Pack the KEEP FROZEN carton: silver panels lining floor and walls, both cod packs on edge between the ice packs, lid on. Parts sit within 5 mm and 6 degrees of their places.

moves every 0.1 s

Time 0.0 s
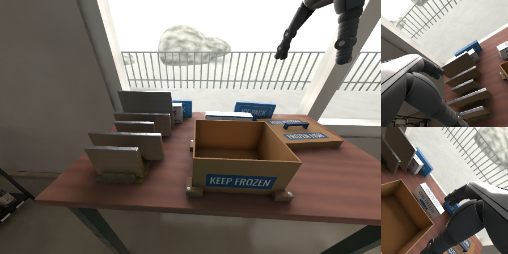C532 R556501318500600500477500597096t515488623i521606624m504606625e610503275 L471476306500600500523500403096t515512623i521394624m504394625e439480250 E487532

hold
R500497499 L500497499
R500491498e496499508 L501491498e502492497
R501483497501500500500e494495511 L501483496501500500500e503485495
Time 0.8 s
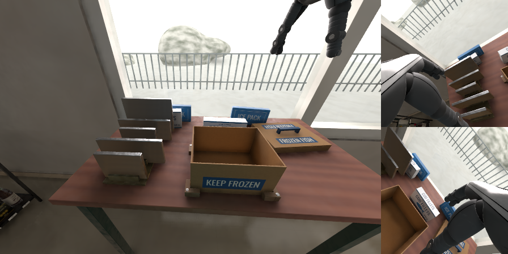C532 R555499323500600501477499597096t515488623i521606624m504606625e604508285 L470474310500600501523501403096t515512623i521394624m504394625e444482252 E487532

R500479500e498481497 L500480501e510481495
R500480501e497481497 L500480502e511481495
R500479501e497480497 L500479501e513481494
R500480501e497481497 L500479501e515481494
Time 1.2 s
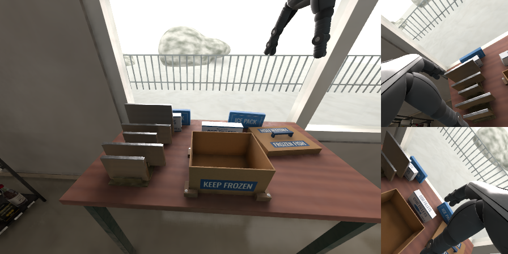C532 R553500328500600501477499597096t515488623i521606624m504606625e602509288 L469474315500600501523501403096t515512623i521394624m504394625e448483254 E487532

R499480501e498481497 L500480501e516481493
R499481502e497481497 L500481502e523480489
R500485503e498483497 L500484503e514482493
R500491502499500500500e501488498 L500490503e494489505
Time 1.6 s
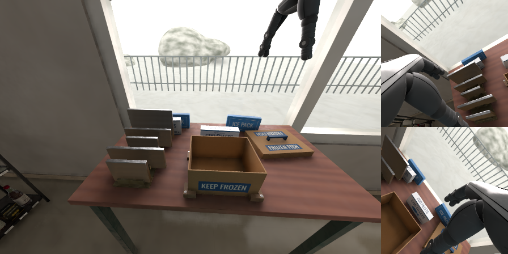C532 R552501333500600500477500597096t515488623i521606624m504606625e600510292 L468476320500600501523501403096t515512623i521394624m504394625e454484255 E487532

R499498502 L499498504499500500500e491498507
L498501503e497501503
Le501501499
hold
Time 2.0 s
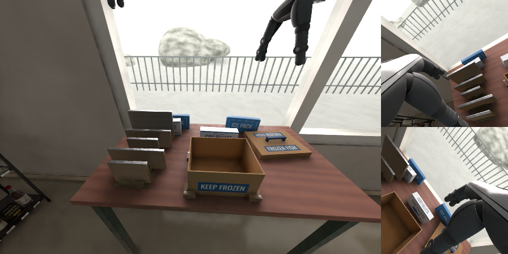C532 R552503334500600500477500597096t515488623i521606624m504606625e600510292 L467478322500600500523500403096t515512623i521394624m504394625e451485258 E487532

hold
B501498499
B507492497
B517483493
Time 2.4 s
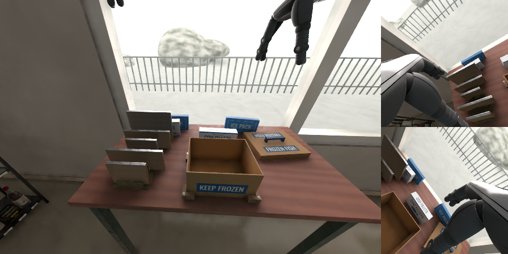C532 R552503334500600500477500597096t515488623i521606624m504606625e600510292 L467478322500600500523500403096t515512623i521394624m504394625e451485257 E487532

B526472490
B533464487
B538458484
B541456483
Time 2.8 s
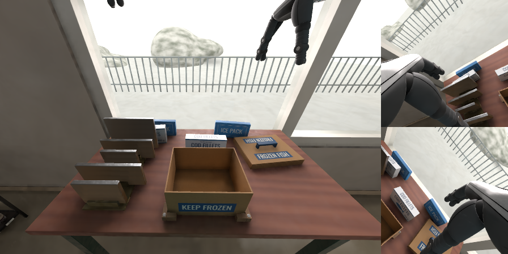C532 R552503334500600500477500597096t515488623i521606624m504606625e598510290 L467478322500600500523500403096t515512623i521394624m504394625e449485255 E487532

B541456483
B538459484
B532464486
B525473490
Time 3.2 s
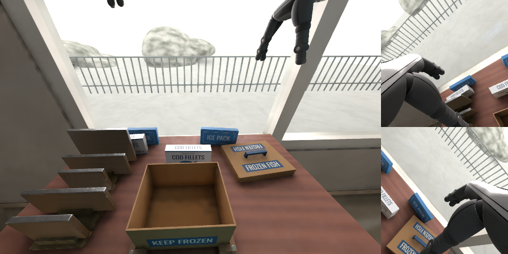C532 R552503334500600499477501597096t515488623i521606624m504606625e598510290 L467478322500600500523500403096t515512623i521394624m504394625e450485255 E487532

B516483493
B507493497
hold
hold
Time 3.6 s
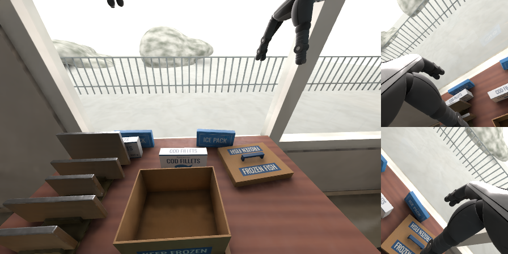C532 R552503334500600500477500597096t515488623i521606624m504606625e600510292 L467478322500600500523500403096t515512623i521394624m504394625e452485258 E487532

hold
hold
hold
hold
E501501
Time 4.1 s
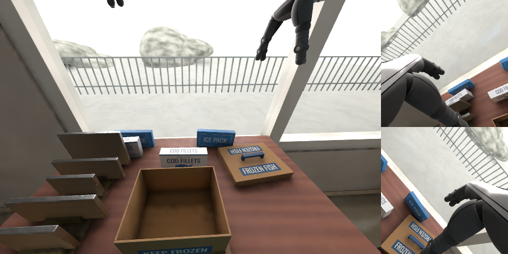C532 R552503334500600500477500597096t515488623i521606624m504606625e600510292 L467478322500600500523500403096t515512623i521394624m504394625e452485258 E487532

E507516
E519542
L500500500 E531568
E536579
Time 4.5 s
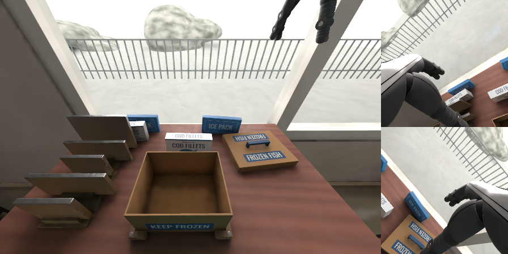C540 R559500332500600500484500599096t515488623i521606624m504606625e604507287 L473474325500600500516500401096t515512623i521394624m504394625e454482262 E490540

E530566
hold
hold
hold
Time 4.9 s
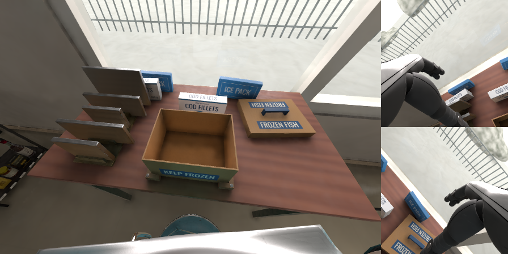C553 R569495329500600500494500600096t515488623i521606624m504606625e609502279 L484470331500600500506500400096t515512623i521394624m504394625e458477270 E496553

hold
hold
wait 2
L492508505t500496501i500505501m500505500e474506515
L484518512500501500500t500490501i500510501m500511500e454513525
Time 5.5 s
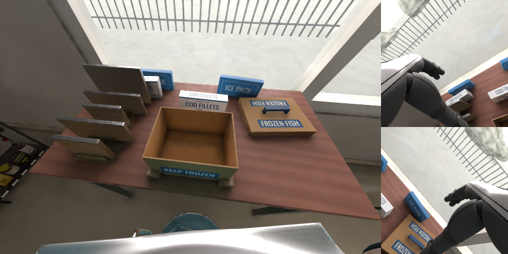C553 R569495329500600500494500600096t515488623i521606624m504606625e609502279 L483470331500600501506501400096t515511623i521396625m504395625e454478272 E496553

L473531519499502500500t500489501i500513501m500512500e443520526
L468537522500503500500t500487500i500512500m500512500e442521521
L467539523500503500500t500488500i500511500m500512500e444520512
L467539523499503499500t500488500i500511500m500512500e452519508
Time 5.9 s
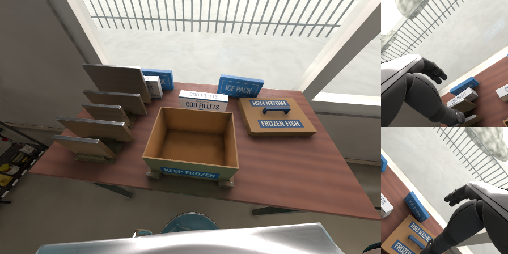C554 R569495328500600500494500600096t515488623i521606624m504606625e610502278 L471485340500600501502501400069t515495624i521412626m504411625e431486281 E496553

L466539523499503499500t500488500i500511500m500512500e459523508
L466539523500503500500t500489500i500511500m500512500e464527509
L466539524500503500500t500490500i500512500m500512500e468528507
L467538523500503500500t500491500i500506500m500505500e471526504
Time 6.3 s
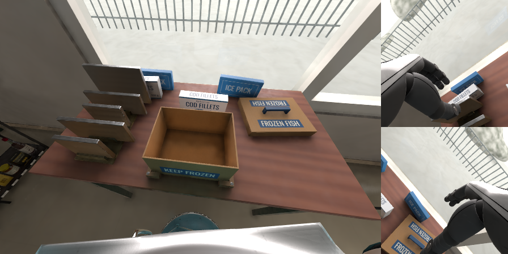C554 R569495328500600500494500600096t515488623i521606624m504606625e610502278 L457501350500600500498500400040t515482625i521427626m504427625e415496284 E496553

L467538523500503500500t500496500i500505500m500505500
L467538523500503500500t500497500
L466539524500503500500i500503499m500501499
L466539524500503500500t501489498i500508498m500504499
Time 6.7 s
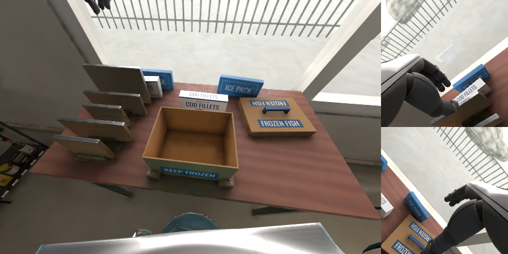C554 R569495328500600500494500600096t515488623i521606624m504606625e610502278 L443518360500600500493500400030t515477625i521432625m504431625e405507286 E496553

L466538523500503500500t500498500i500501500m500501500
L467539523501503500500t500493498i500504499m500503499
L469541522501503500500t499503501i500496501m500499501
L471543520500503500500
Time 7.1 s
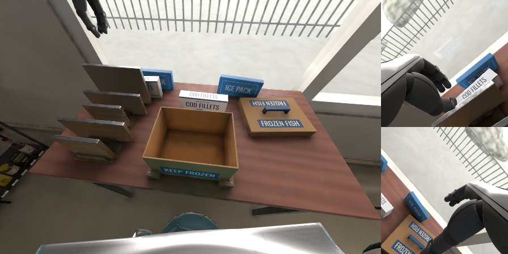C554 R569495328500600500494500600096t515488623i521606624m504606625e610502279 L429535370500600500489500401021t516470623i521436625m504433625e400518286 E496553

L477546517m500499501
L482548513i500499500
L489542507t500501500
L496532503
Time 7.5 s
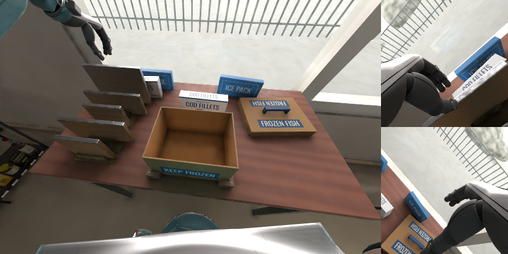C554 R569495328500600500494500600096t515488623i521606624m504606625e610502278 L421554375500600499487499401027t515474625i521432625m504432626e397528286 E496553

L499517500
L500506500
hold
hold
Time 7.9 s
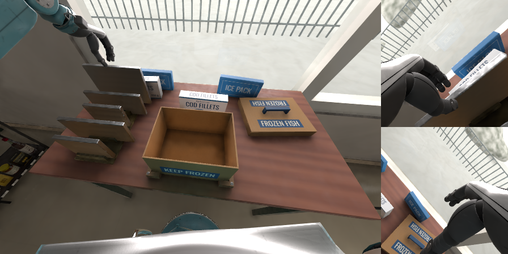C554 R569495328500600500494500600096t515488623i521606624m504606625e610502279 L421558376500600500487500401027t515474625i521432625m504432626e396530286 E496553

L501507500
L501513501
L500516501
L499515500
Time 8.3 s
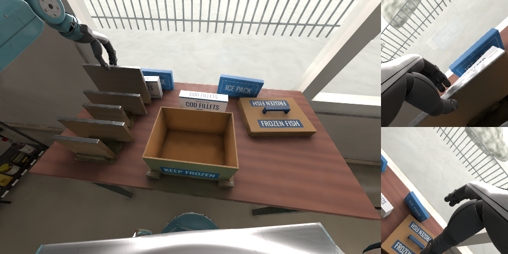C554 R569495328500600500494500600096t515488623i521606624m504606625e610502278 L421563376500600500487500401027t515474625i521432625m504432626e396532286 E496553

L499510500
hold
hold
Lt500496500i500502500m500503500
Lt500494500i500505500m500506500
